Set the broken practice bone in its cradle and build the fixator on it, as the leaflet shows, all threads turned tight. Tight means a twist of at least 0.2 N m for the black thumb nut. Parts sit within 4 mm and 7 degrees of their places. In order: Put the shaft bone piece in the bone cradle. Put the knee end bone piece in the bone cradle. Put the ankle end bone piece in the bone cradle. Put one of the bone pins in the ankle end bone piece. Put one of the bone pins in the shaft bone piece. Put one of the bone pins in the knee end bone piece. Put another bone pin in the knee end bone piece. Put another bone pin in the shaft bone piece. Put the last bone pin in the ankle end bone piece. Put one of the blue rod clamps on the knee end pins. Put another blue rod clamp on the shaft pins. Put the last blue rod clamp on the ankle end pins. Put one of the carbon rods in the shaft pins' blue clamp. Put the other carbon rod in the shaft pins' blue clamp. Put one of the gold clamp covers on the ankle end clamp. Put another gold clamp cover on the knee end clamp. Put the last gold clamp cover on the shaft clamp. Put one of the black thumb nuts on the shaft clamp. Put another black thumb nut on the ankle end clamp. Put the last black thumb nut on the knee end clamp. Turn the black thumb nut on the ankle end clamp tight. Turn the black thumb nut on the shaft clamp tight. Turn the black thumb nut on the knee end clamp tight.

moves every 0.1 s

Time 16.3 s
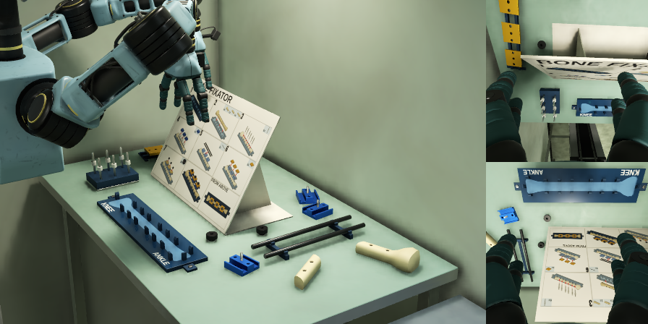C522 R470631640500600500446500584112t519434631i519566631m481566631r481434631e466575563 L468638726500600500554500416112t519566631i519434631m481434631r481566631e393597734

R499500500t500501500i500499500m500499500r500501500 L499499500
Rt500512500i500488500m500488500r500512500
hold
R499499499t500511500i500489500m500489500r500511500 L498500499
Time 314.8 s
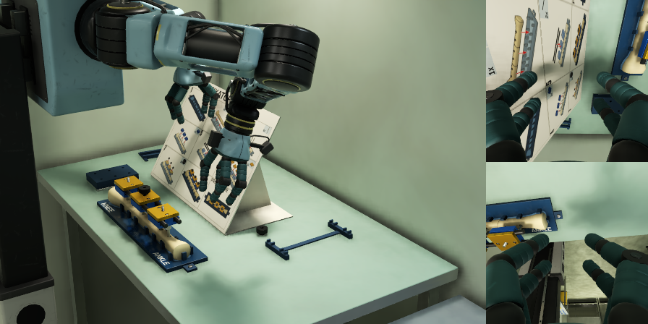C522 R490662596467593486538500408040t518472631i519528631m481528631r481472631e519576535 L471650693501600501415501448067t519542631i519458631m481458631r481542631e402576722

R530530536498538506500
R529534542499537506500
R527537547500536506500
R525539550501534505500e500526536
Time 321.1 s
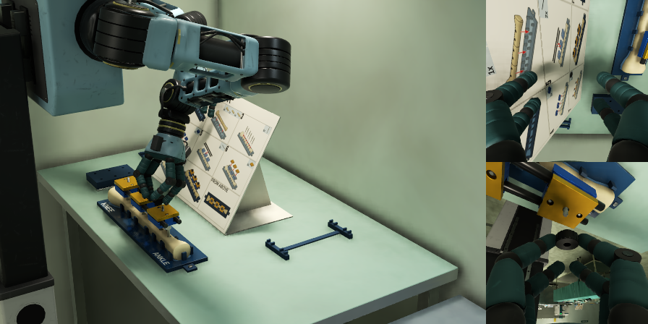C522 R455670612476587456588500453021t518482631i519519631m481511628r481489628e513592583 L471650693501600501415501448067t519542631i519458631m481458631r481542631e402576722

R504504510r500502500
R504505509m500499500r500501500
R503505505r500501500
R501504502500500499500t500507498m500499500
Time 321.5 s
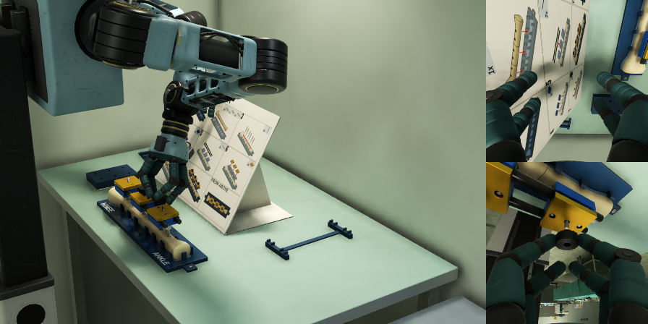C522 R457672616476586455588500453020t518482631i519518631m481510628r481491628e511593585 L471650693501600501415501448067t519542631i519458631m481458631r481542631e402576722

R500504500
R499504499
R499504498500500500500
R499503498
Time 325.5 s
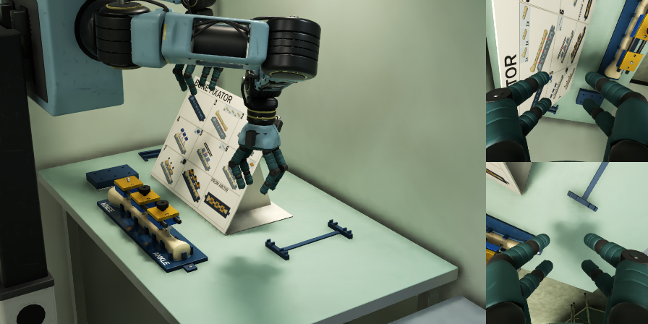C522 R512663610495600492588501452038t518473631i519527631m481526631r481474631e522575547 L475630687496600504427500431040t519528631i519472631m481472631r481528631e409569720

R545523494509499494500
R533522496507500495500
R518515497505500497500 L498500500
R507508498
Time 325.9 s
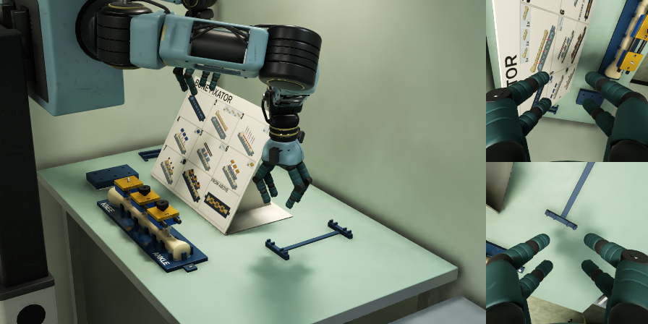C522 R523670609499600500588501453038t518473631i519527631m481526631r481474631e521578542 L475631687496600504427500431040t519528631i519472631m481472631r481528631e409569720

R501502499
hold
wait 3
R498499500
R498499501
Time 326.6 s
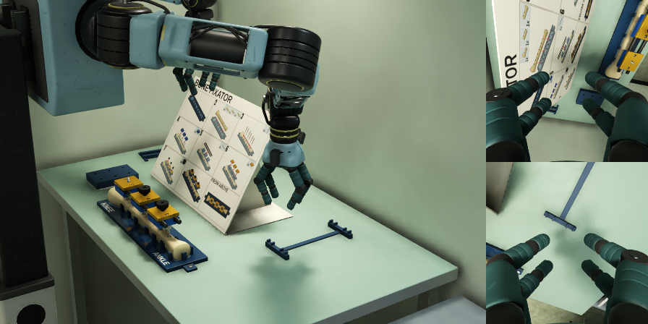C522 R524670609500600500588501453038t518473631i519527631m481526631r481474631e521578541 L475631687496600504427500431040t519528631i519472631m481472631r481528631e409569720

hold
hold
hold
hold
B503500500
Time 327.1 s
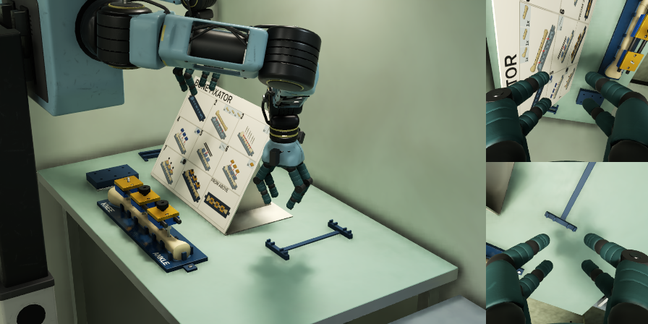C522 R523670609500600500588501453038t518473631i519527631m481526631r481474631e521578542 L475631687496600504427500431040t519528631i519472631m481472631r481528631e409569720

B511500500
B522500500
B533500500
R503502502 B542500500
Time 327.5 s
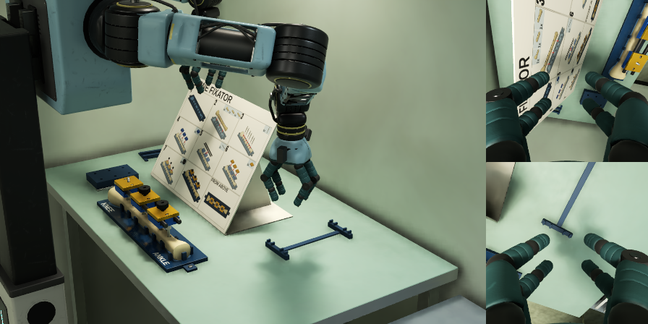C522 R529670613500600501588500453038t518473631i519527631m481526631r481474631e528578546 L481630691497600504427501431040t519528631i519472631m481472631r481528631e416569724

B547500501
B547500501
B544501500
B538501500
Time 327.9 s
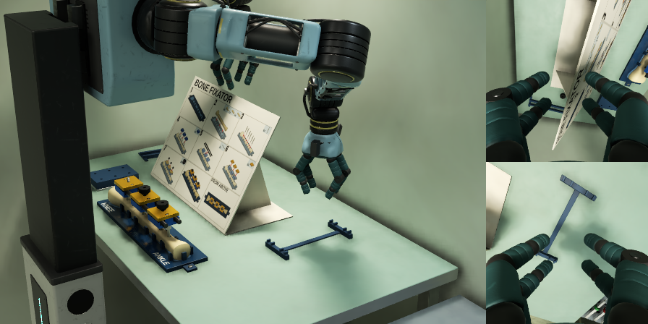C522 R547671624499600500588501453038t518473631i519527631m481526631r481474631e544578556 L499631703496600504427500431040t519528631i519472631m481472631r481528631e432569735

B529500500
B517500500
hold
hold
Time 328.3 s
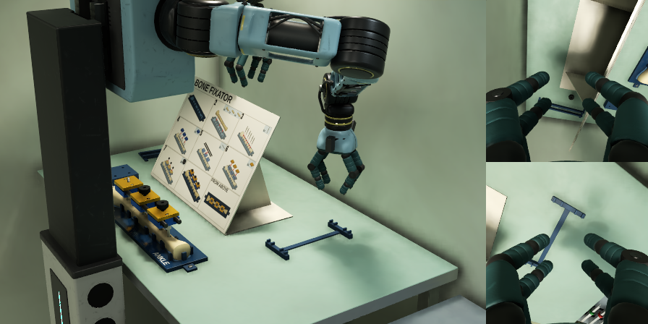C522 R554671629499600500588501453038t518473631i519527631m481526631r481474631e551578561 L506631707496600504427500431040t519528631i519472631m481472631r481528631e439569740

hold
hold
hold
hold
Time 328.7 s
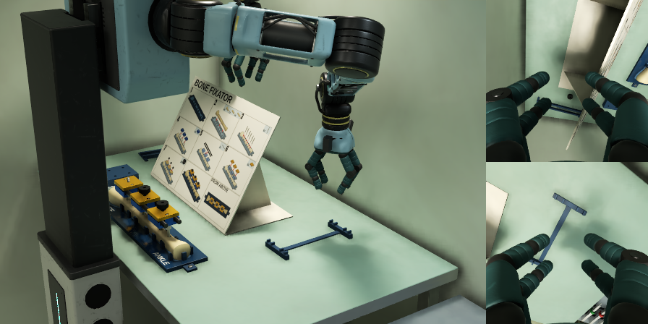C522 R553670628500600500588500453038t518473631i519527631m481526631r481474631e551578561 L504630706497600504427500431040t519528631i519472631m481472631r481528631e439569739

hold
hold
hold
hold
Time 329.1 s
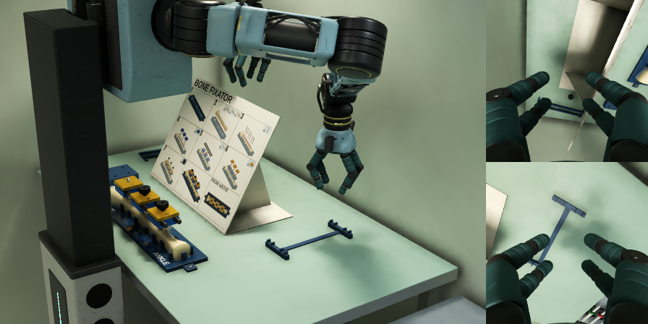C522 R553670628500600500588501453038t518473631i519527631m481526631r481474631e551578561 L505631706496600504427500431040t519528631i519472631m481472631r481528631e439569739

hold
hold
hold
Le500509501
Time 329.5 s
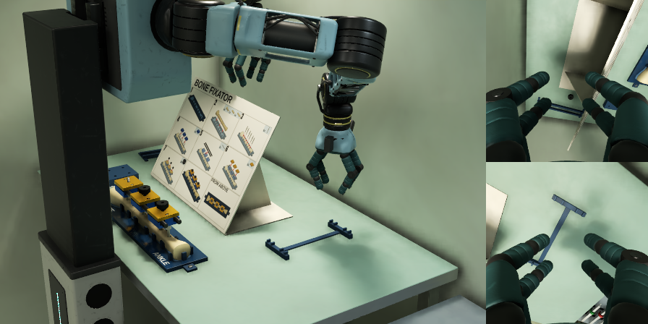C522 R553670628500600500588501453038t518473631i519527631m481526631r481474631e551578561 L505631706496600504427500431040t519528631i519472631m481472631r481528631e439569739

Le500520499
Le500529499
Le500532498
Le500532497
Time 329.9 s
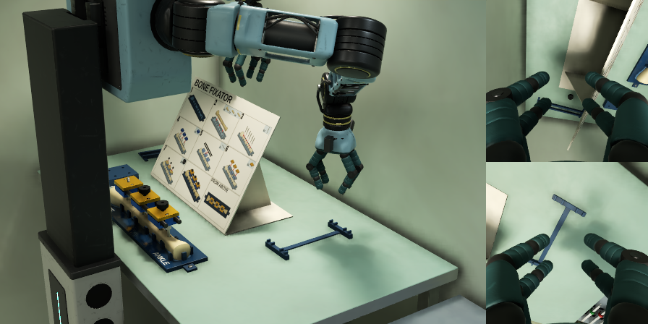C522 R553670628500600500588501453038t518473631i519527631m481526631r481474631e551578561 L505630706496600504427500431040t519528631i519472631m481472631r481528631e439576739

hold
hold
hold
hold
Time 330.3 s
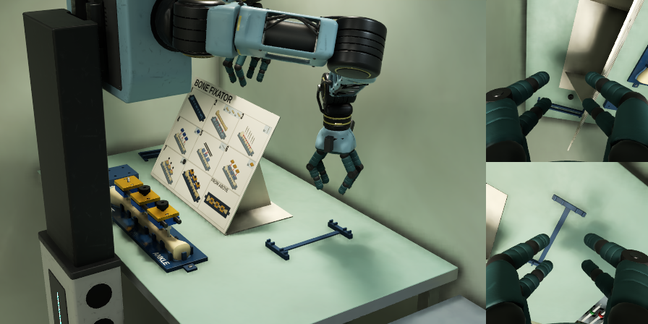C522 R553670628500600500588501453038t518473631i519527631m481526631r481474631e551578561 L505631706496600504427500431040t519528631i519472631m481472631r481528631e439582739

L499506509501495501500
L499513520502488502500
L498523534503479504500
L496530543504473505500
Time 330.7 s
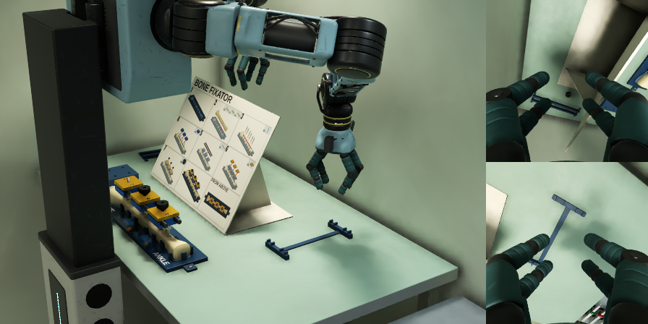C522 R553670628500600500588501453038t518473631i519527631m481526631r481474631e551578561 L505636714493600505438500421040t519528631i519472631m481472631r481528631e438583739

L493536549505468507500
L489540550505464508500
L485542548504462509500
L481542543503462509500
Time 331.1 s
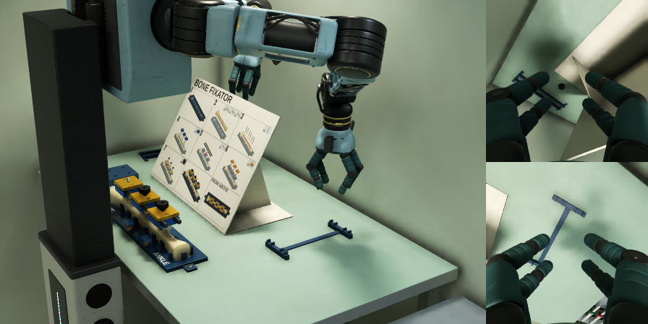C522 R553670628500600500588501453038t518473631i519527631m481526631r481474631e551578561 L501649730481598504475499403040t519528631i519472631m481472631r481528631e436586738

L477542538502462509500
L473542533501462509500
L469543528500462509500
L465542524500462509500
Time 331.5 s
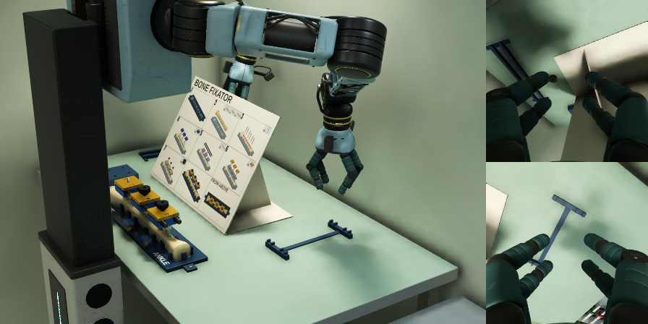C522 R553670628500600500588501453038t518473631i519527631m481526631r481474631e551578561 L492663741470595493519499402040t519528631i519472631m481472631r481528631e435591738

L461542518499462509500
L456542513497462508500
L452542508496462508500
L449542503495463507500
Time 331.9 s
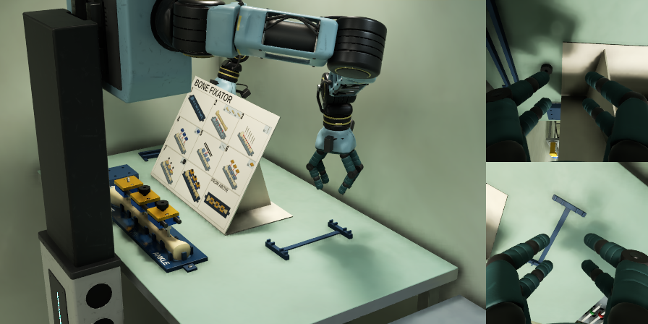C522 R553670628500600500588501453038t518473631i519527631m481526631r481474631e551578561 L478678745468591476560500420040t519528631i519472631m481472631r481528631e430596737

L448539499495465506500
L450536495495468505500
L456529494495473504500
L465522493496480503500
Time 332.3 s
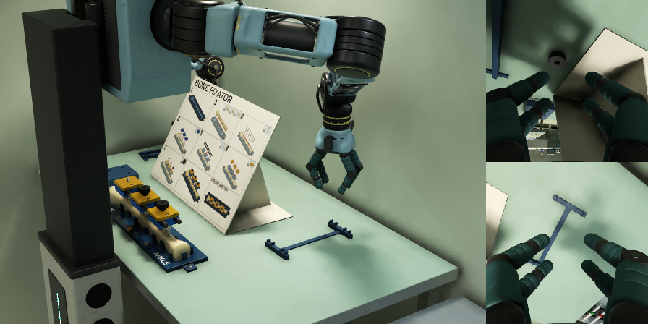C522 R553670628500600500588501453038t518473631i519527631m481526631r481474631e551578561 L462689744474587459584500446040t519528631i519472631m481472631r481528631e421599736

L479513494497488502500
L490505496499494501500
L497501498
hold
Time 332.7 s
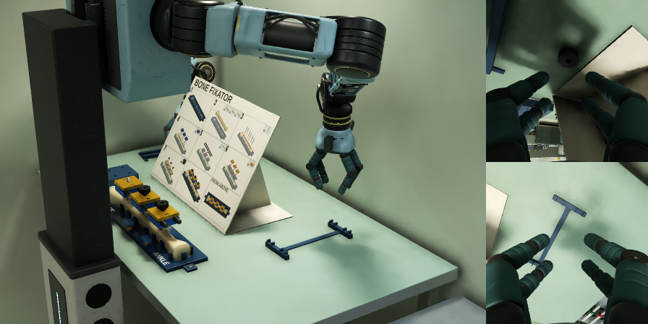C522 R553670628500600500588501453038t518473631i519527631m481526631r481474631e551578561 L459692743476586456588500453040t519528631i519472631m481472631r481528631e417600736

hold
L500503499
L501507499500501499500
L501512499
L501513499
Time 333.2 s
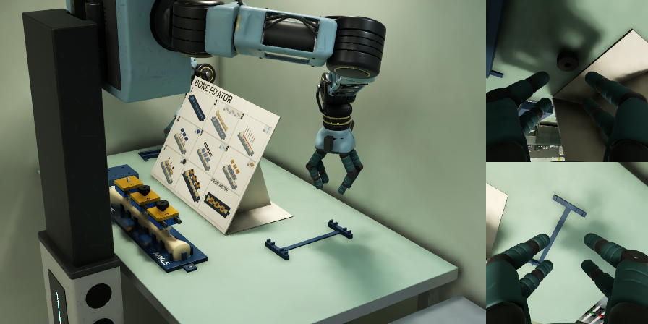C522 R553670628500600500588500453038t518473631i519527631m481526631r481474631e551578561 L459694743476586456588500452040t519528631i519472631m481472631r481528631e419601735

L500513499
L500512499
L499509499
L499506499
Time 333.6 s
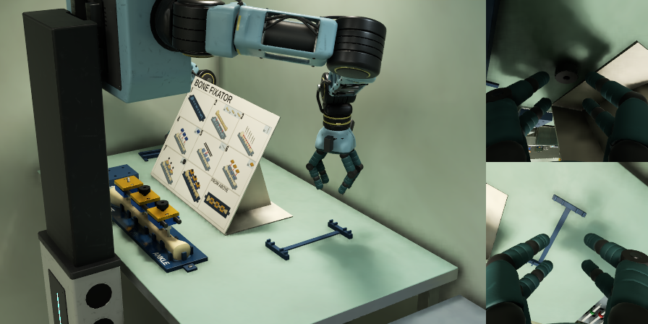C522 R553670628500600500588500453038t518473631i519527631m481526631r481474631e551578561 L459698743476586456588500452040t519528631i519472631m481472631r481528631e421604734

L499503499
hold
hold
hold
Lt500493500i500505500m500506500r500494500
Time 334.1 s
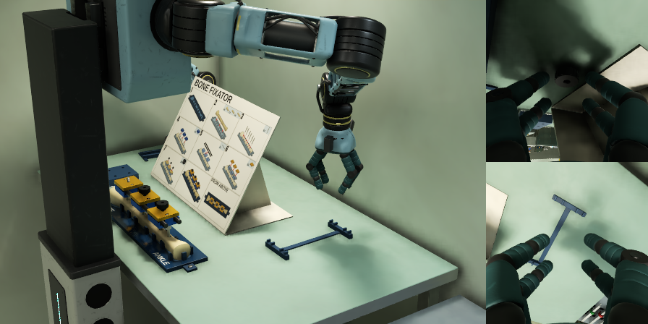C522 R553670628500600500588501453038t518473631i519527631m481526631r481474631e551578561 L459699743476587456588500452040t519528631i519472631m481472631r481528631e422604733

Lt500488500i500511500m500512500r500488500
Li500511500
Lt500493498i500510498m500510498r500490498
Lt500486494i500521491m500521491r500479491
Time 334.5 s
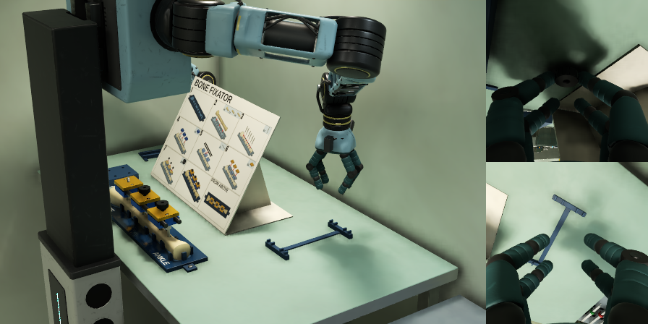C522 R553670628500600500588501453038t518473631i519527631m481526631r481474631e551578561 L459699743476587456588500452022t519518631i519480631m481484630r481516630e422604733

Lt500486494i500522491m500520491r500481491
L499498499t500492497i500514495m500508497r500493497
L499494499i500513496m500499501r500501501
L499488500t500493498i500512496
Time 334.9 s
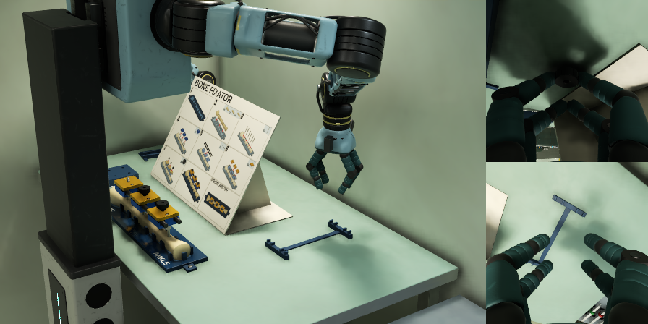C522 R553670628500600500588501453038t518473631i519527631m481526631r481474631e551578561 L459698743476587456588500452021t519518630i519481631m481493627r481508627e421604734

L497476504501501500500t500493498m500499500
L494465509500502500500t500494498i500511496m500499500r500501500
L489453517500504500500
L486446523500505500500t500492497i500514495m500502499r500498499
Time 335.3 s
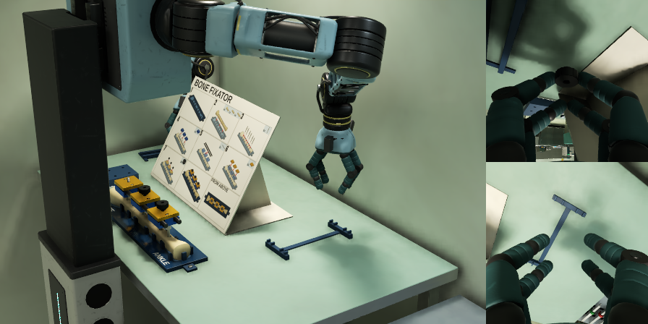C522 R553670628500600500588501453038t518473631i519527631m481526631r481474631e551578561 L457687747475587457586500450021t519518630i519481631m481492627r481508627e416598736

L485444525500506500500t500490497i500516494m500505498r500495498
L485446525500505500500t500488495i500520492m500508496r500492496
L487454521499505500500t500486495i500522491m500509496r500491496
L489463516499504501500t500485494i500524489m500510494r500489494
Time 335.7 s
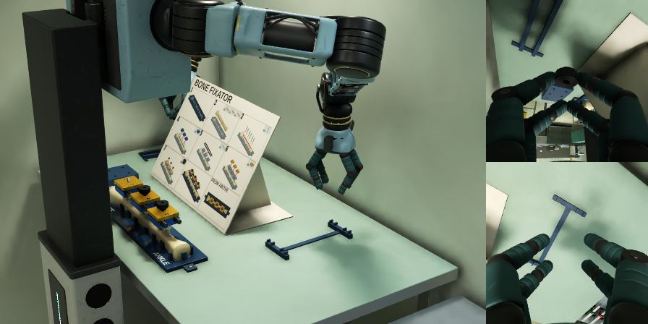C522 R553670628500600500588500453038t518473631i519527631m481526631r481474631e551578561 L452670756473587459583499445020t519517630i519481630m481494626r481506626e410590738

L493477509i500525488m500511494
L497488504
Lt500488496i500521491m500507497r500493497
Lt500493498i500513495m500499500r500501500
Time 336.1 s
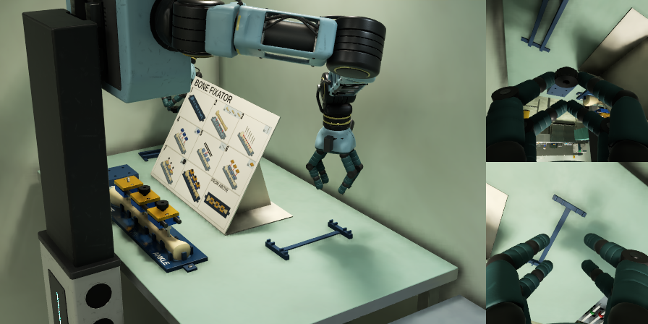C522 R553670629500600500588500453038t518473631i519527631m481526631r481474631e551578561 L451666757472587459582500443020t519517630i519481630m481494626r481506626e409588739

Lt500495499i500511497m500497502r500503502
Lm500497501
B497500500
Li500510496r500501500 B487500500
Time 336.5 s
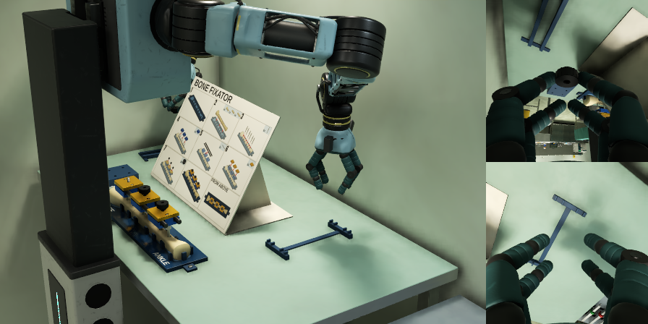C522 R553671628499600500588501453038t518473631i519527631m481526631r481474631e550578561 L451666757472587459582500443021t519518631i519481631m481491627r481509628e409588739

B473499499
B459499498
B448499498
B440499498
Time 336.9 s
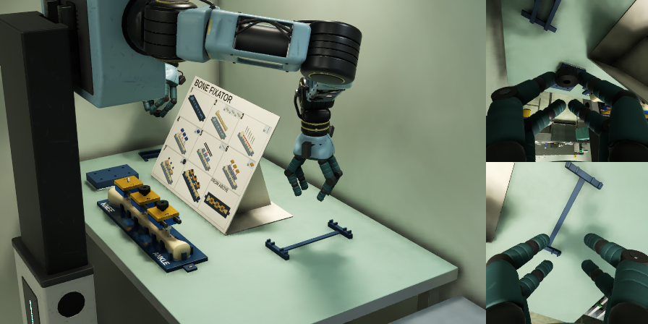C522 R537670618500600500588501452038t518473631i519527631m481526631r481474631e537578551 L436666747472587459582500443021t519518631i519481630m481491627r481509628e396587730

B436498498
B437498498
B441498499
B449499499
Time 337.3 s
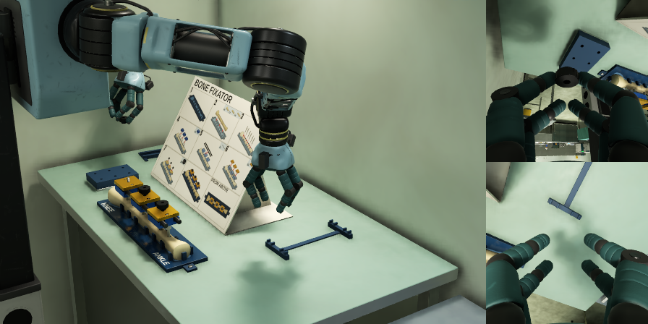C522 R516670603500600500588500452038t518473631i519527631m481526631r481474631e516578537 L415666733472587459582500443021t519518631i519481630m481491627r481509628e376588716

B460499499
B474500499
B488500499
hold
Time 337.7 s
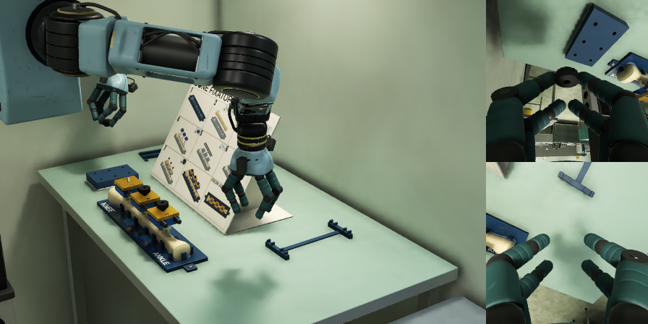C522 R507670597500600501588500452038t518473631i519527631m481526631r481474631e505579530 L407665727472587459582500442021t519518631i519481630m481491627r481509628e366588710

hold
hold
hold
hold
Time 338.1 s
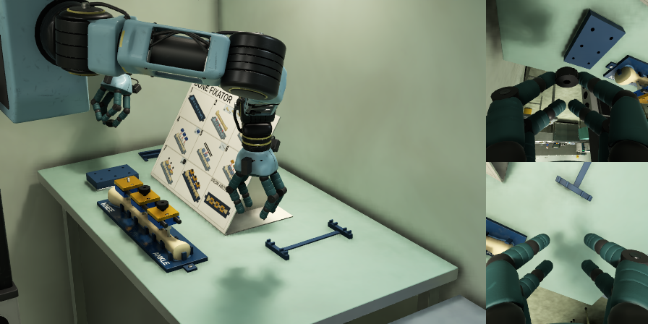C522 R509671598499600500588501452038t518473631i519527631m481526631r481474631e505578530 L409666728471587459582500442021t519518631i519481630m481491627r481509628e366588710

hold
hold
hold
hold
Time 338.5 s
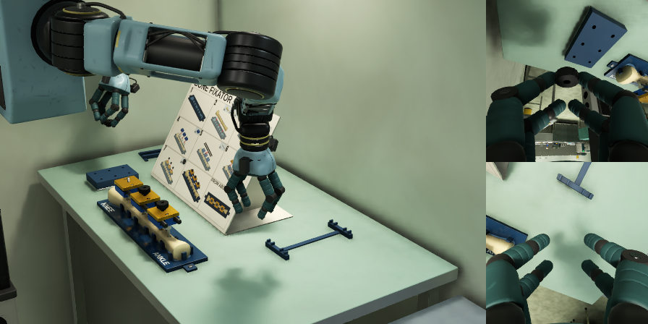C522 R508670598500600500588500452038t518473631i519527631m481526631r481474631e505578530 L408666728471587459582500442021t519518631i519481630m481491627r481509628e366588710

hold
hold
hold
L502500488500504500500
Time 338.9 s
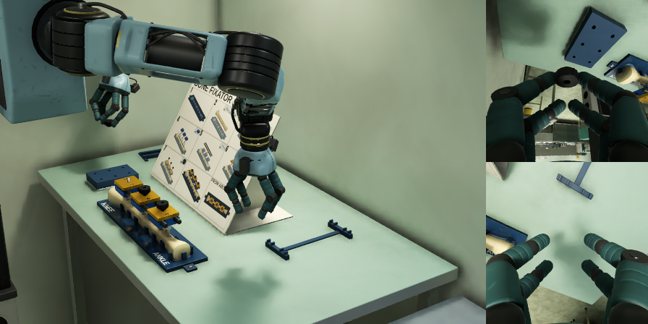C522 R508670598500600500588500452038t518473631i519527631m481526631r481474631e505578530 L408666728471587459582500442021t519518631i519481630m481491627r481509628e366588710

L506501477500508500500
L510502462500514500500
L512502452500518500500
L514502443500521500500
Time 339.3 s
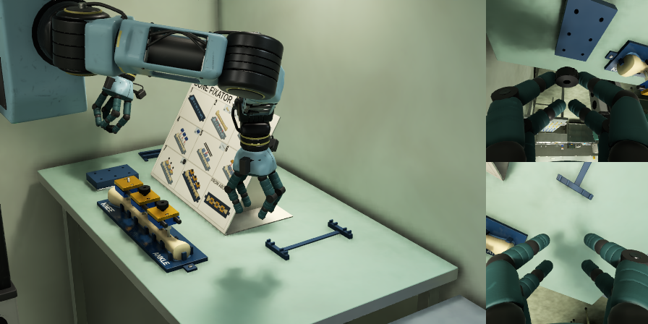C522 R508670598500600500588500452038t518473631i519527631m481526631r481474631e505578530 L411667716465587465571500430021t519518631i519481630m481491627r481509628e365588710

L515502439500522500500t500492497i500514495m500503499r500497499
L516502437500523500500t500490496i500516494m500506497r500494497
L516503438499523500500t500488496i500519493m500508497r500492497
L516503438499523500500t500487495i500521491m500509496r500491496
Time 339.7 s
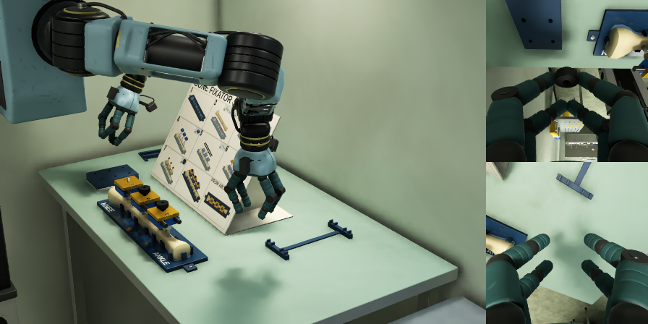C522 R508670598500600500588500452038t518473631i519527631m481526631r481474631e505578530 L417668696457587476550501413020t519517630i519481630m481494626r481506626e368591709

L515503438499523500500t500489496i500519492m500506497r500494497
L515503438500523500500t500495499i500511497m500498501r500502501
L515503438500523500500t500494499i500512496
L514503440500522500500t500495499i500511497m500497501r500503501
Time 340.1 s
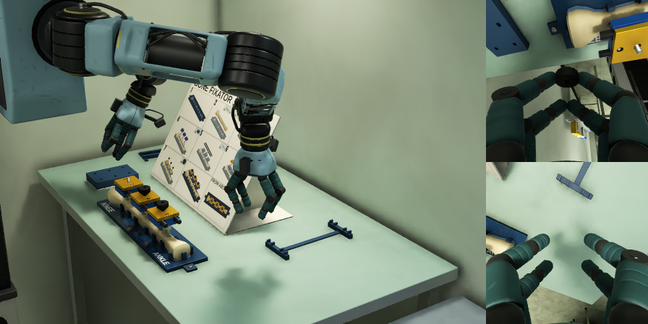C522 R508670598500600500588500452038t518473631i519527631m481526631r481474631e505578530 L422669676451587488525501403021t519518631i519481630m481492627r481508627e378598708

L513503444499521499500t500494498
L511502452499518499500i500510497
L508502462499514500500i500509497
L505501476
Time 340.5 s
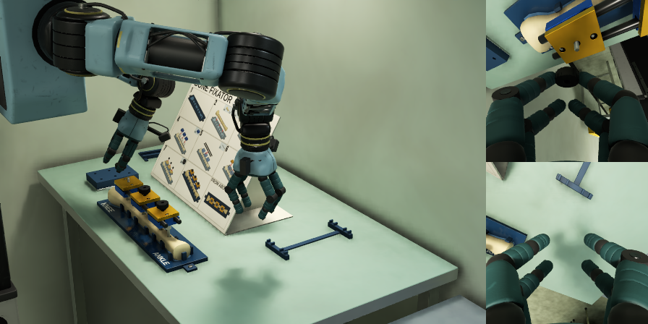C522 R509670598500600500588501452038t518473631i519527631m481526631r481474631e505578530 L425670660450587498505500400021t519518631i519481631m481491628r481509628e390604703

L502500489500504500500
L500500497
Li500511496
hold
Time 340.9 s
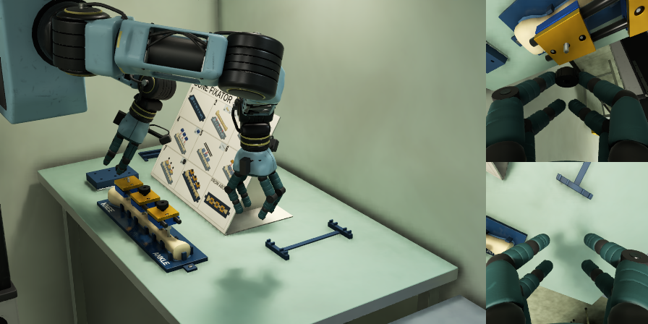C522 R508670598500600500588501452038t518473631i519527631m481526631r481474631e505578530 L426670659450587499502500400021t519518631i519481630m481491628r481509628e392605702

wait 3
L499500500
hold
hold
L503502501500500499500
L507503501
L510505501500500498500
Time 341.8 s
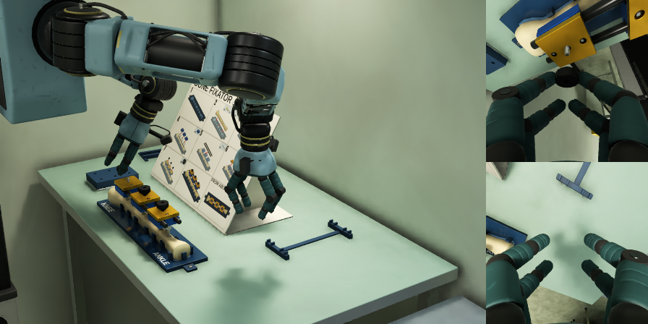C522 R508670598500600500588501452038t518473631i519527631m481526631r481474631e505578530 L427671659451587499502500400021t519518631i519481630m481491628r481509628e392606702

L509505500
L506505500
L502504500
L500504500
